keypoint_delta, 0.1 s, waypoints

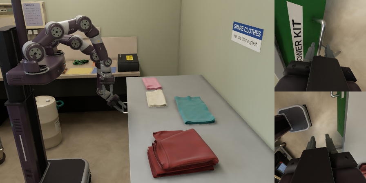R -208 635 1503, 0 100 -1, 100 1 3, 36. L -128 852 1712, 70 71 3, -71 70 -3, 36. Base. Camera 1534, -1 38 92, 100 2 0

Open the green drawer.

R499500500502501500502500500 L504502501499501499499501499 B501500500
